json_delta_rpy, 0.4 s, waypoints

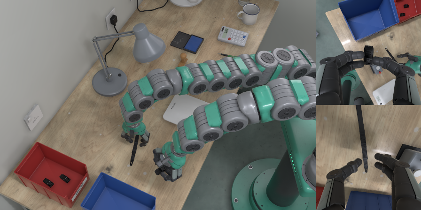R 791 29 67, -3 0 -100, -98 22 3, 29, tips 0 -24 146, 12 22 147, -12 22 147. L 699 249 245, 37 2 -93, 55 -81 20, 15, tips 0 16 129, 12 -16 131, -12 -16 131. Camera 728 848 1502, -2 -57 -82, -100 5 -1

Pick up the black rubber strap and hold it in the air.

{"right": {"position": {"x": 2.0, "y": 0.6, "z": -4.0}, "rotation": {"roll": 0.1, "pitch": -0.1, "yaw": -0.1}, "index": {"index_x": 0.0, "index_y": 0.3, "index_z": 0.1}, "middle": {"middle_x": 0.0, "middle_y": 0.3, "middle_z": 0.1}}, "left": {"position": {"x": -0.2, "y": 0.3, "z": 0.0}, "grip": 0.00, "thumb": {"thumb_x": 0.0, "thumb_y": -4.8, "thumb_z": -2.2}, "index": {"index_x": 0.0, "index_y": 5.0, "index_z": -2.3}, "middle": {"middle_x": 0.0, "middle_y": 4.0, "middle_z": -1.5}}}
